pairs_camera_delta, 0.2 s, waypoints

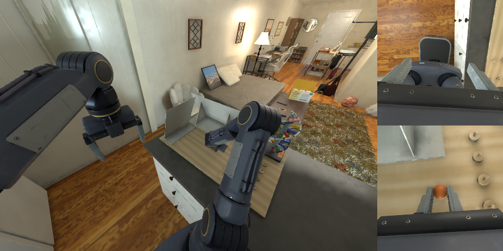R 217 145 850, 44 31 85, 73 43 -53, 26. L -202 65 390, 0 78 62, 80 -37 47, 110. Base. Camera 701, 0 -78 -62

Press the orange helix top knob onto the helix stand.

R: position x=+13 y=-35 z=-28 rotation rx=+0.1 ry=+0.0 rz=+0.0 grip=-26 | L: position x=+0 y=+0 z=+0 rotation rx=+0.1 ry=+0.0 rz=+0.0 | base forward=+0 left=+0 turn_left=+0.0
